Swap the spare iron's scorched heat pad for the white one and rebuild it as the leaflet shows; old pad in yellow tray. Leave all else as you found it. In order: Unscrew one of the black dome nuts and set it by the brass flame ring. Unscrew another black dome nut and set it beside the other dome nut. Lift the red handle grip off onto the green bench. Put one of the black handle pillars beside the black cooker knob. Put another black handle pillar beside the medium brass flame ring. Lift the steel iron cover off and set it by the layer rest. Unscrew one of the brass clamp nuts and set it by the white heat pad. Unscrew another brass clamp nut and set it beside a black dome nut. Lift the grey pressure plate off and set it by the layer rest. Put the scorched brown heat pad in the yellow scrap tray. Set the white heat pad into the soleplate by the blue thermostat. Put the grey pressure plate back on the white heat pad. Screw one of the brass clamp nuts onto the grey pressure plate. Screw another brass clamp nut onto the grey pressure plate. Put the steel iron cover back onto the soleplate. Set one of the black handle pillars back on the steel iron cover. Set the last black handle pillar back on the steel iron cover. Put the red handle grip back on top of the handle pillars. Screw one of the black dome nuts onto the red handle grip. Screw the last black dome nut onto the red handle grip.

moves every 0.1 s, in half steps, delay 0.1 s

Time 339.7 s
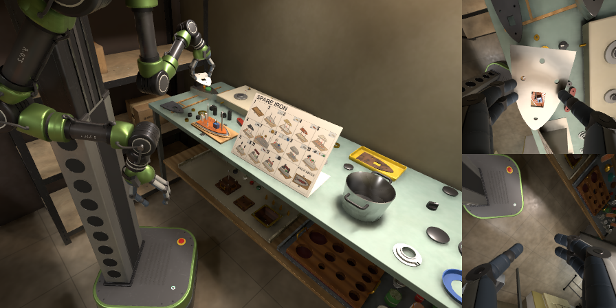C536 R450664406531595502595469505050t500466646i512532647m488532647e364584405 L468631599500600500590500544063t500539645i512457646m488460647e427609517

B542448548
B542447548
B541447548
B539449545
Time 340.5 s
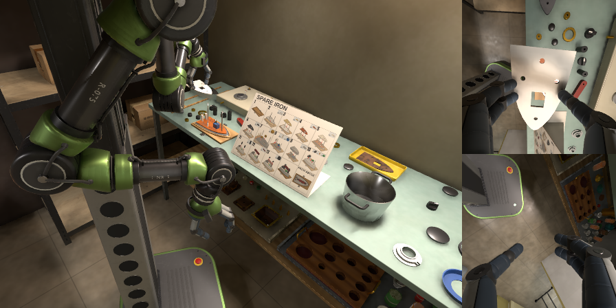C536 R501664380529595510590469530050t500466646i512532647m488532647e418584356 L468631571500600500575500566063t500539645i512457646m488460647e449609482

B515480518
B508489510
hold
hold
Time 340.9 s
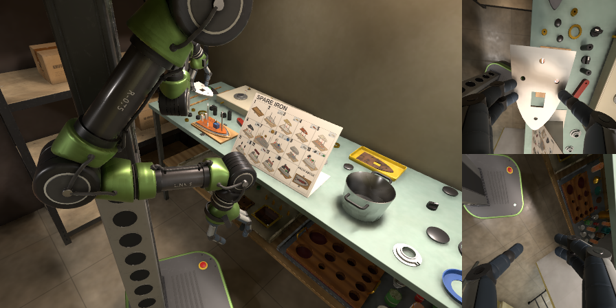C536 R510664378529595511589469534050t500466646i512532647m488532647e431584347 L468631566500600500572500569063t500539645i512457646m488460647e455609475

hold
hold
hold
hold
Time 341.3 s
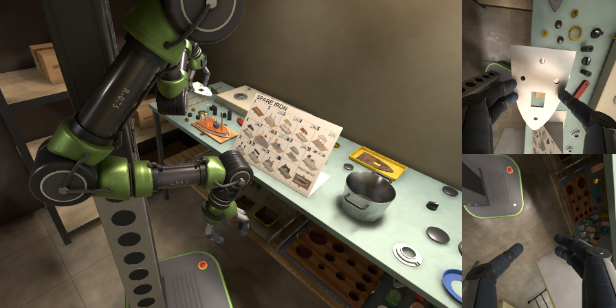C536 R509664378529595511589469534050t500466646i512532647m488532647e431584347 L467631567500600500572500569063t500539645i512457646m488460647e455609475

hold
hold
hold
hold
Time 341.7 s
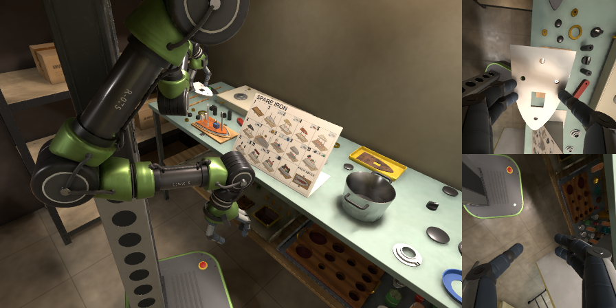C536 R509664378529595511589469534050t500466646i512532647m488532647e431584347 L467631567500600500572500569063t500539645i512457646m488460647e455609475

R500504500 L500502500
R500514498e500514500 L500514498e500514500
R500532498e500532500 L502532498e500532500
R500550498e500548500 L500550498e500548498
